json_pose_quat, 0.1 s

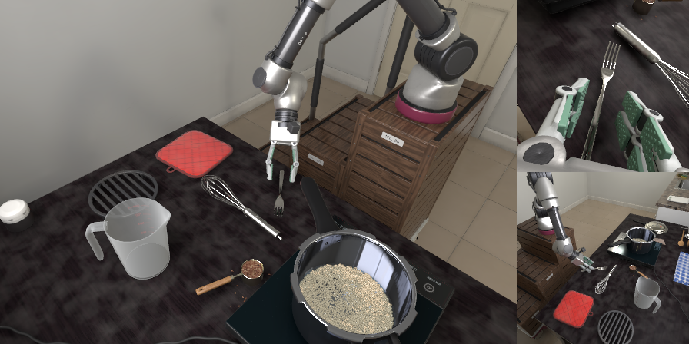R 103 -601 43, 40 -52 -76, -79 -61 0, 48. Camera 549 -1190 704, -50 56 -66, 73 69 2
{"arm": {"position": [0.103, -0.601, 0.043], "rotation": [0.155, 0.841, -0.414, 0.313], "gripper": 0.048}}

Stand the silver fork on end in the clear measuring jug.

{"arm": {"position": [0.103, -0.600, 0.037], "rotation": [0.155, 0.840, -0.414, 0.313]}}
